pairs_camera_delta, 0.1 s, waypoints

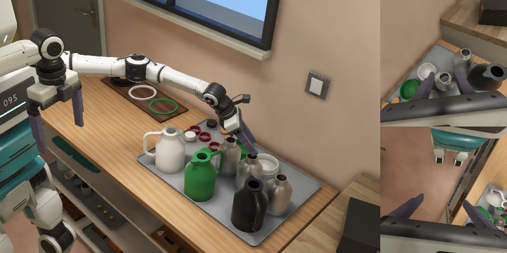R -342 21 1102, -5 81 58, 47 -49 73, 128. L 226 71 1489, 56 69 45, -5 58 -81, 60. Base. Camera 1107, 5 -81 -58

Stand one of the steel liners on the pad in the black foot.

R: position x=+0 y=+0 z=+1 | L: position x=-1 y=+19 z=+15 rotation rx=-0.3 ry=-0.2 rz=+0.0 | base forward=+0 left=+0 turn_left=+0.0
